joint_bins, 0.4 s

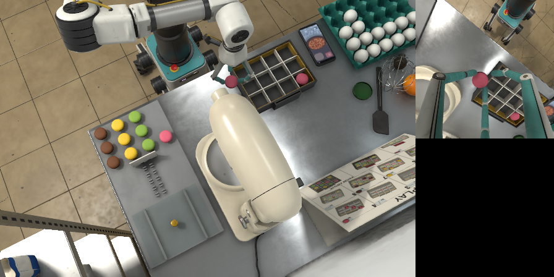R joints 125 22 -104 108 116 -80 -14, 525 13 107, 0 -1 -100, -9 100 -1, 42, tips 0 -29 199, 21 12 198, -25 15 199. Torso joints 283. Base. Camera 966 -275 1189, -26 11 -96, 48 87 -3

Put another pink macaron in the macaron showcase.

115 82 140 81 126 119 85 39 128 128 128 128 128 128 128 128 128 129 128 128 128
